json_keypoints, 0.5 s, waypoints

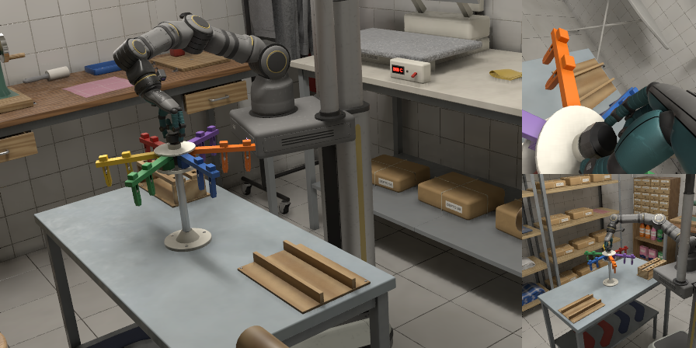R 433 385 279, 0 0 -100, -48 88 0, 28, tips 12 12 104, 12 67 106, 6 37 62. Base. Camera 685 2015 775, -25 -90 -35, -95 30 -9
{"arm": {"points": [432.9, 384.5, 399.2, 444.8, 364.0, 279.1, 422.0, 405.8, 279.2], "thumb": [12.5, 11.6, 104.3], "index": [12.3, 67.1, 105.7], "middle": [5.5, 36.6, 61.8]}, "base": [0.0, 0.0, 0.000]}

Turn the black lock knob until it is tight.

{"arm": {"points": [432.3, 384.5, 398.5, 442.3, 367.0, 278.5, 422.5, 401.9, 278.5], "thumb": [12.5, 16.6, 104.3], "index": [12.3, 61.3, 105.2], "middle": [5.5, 36.9, 61.6]}, "base": [0.1, 0.0, 0.000]}
